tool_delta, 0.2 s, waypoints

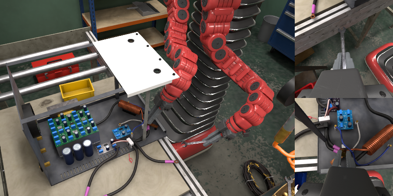R 59 849 687, -47 87 -18, -35 1 94, 12. L 311 894 608, -59 81 -3, -6 0 100, 9. Camera 916, 4 72 69, 100 -6 0

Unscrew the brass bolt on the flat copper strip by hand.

R500501504511499480488 L500500500500500500491
